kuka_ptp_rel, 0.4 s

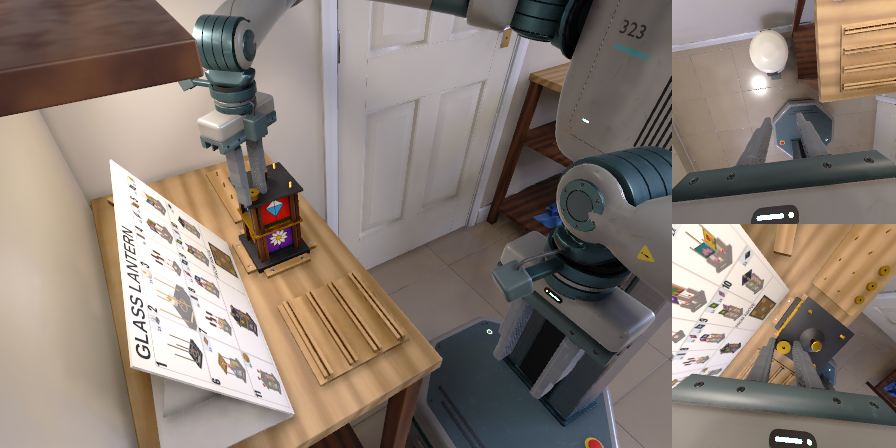R joints 97 53 -103 104 93 -82 108, 595 -331 191, 0 0 -100, -85 -53 0, 32. L joints 88 38 -94 138 85 -88 104, 407 141 178, 0 0 -100, 6 -100 0, 46. Torso joints 755. Base. Camera 719 265 630, -33 -67 -66, -90 45 -1

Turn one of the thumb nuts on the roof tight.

R: PTP_REL {A1 -0.36, A2 -0.14, A3 0.63, A4 -0.14, A5 -0.13, A6 -0.59, A7 -47.82}
L: PTP_REL {A1 0.14, A2 0.02, A3 0.10, A4 0.01, A5 0.22, A6 -0.04, A7 -0.03}
SET_torso({t1 -1.4})
